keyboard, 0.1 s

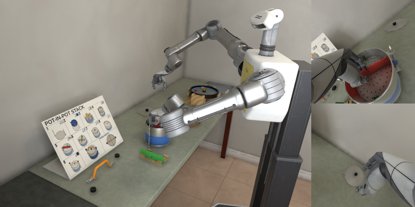R 45 601 1712, 1 100 0, -84 1 54, 36, tips 13 15 134, 17 87 136, 7 47 80, -11 43 72. L 34 724 1371, -4 100 4, 86 5 -51, 16, tips 16 -34 134, 26 -67 135, 7 -67 136, -11 -43 71. Base. Camera 822, 1 39 92, 100 -4 0

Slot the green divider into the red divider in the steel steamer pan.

L> r11
